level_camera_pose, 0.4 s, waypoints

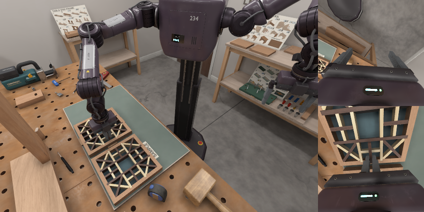R -261 642 486, 0 100 0, 79 0 62, 7. L 443 411 441, 0 100 0, 92 0 -38, 110. Base. Camera 702, -1 68 73, 100 2 0
R435661371500600500579500562007 L611603360500600500592500462110 B500500500

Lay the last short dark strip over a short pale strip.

R435662371500600501579500562000
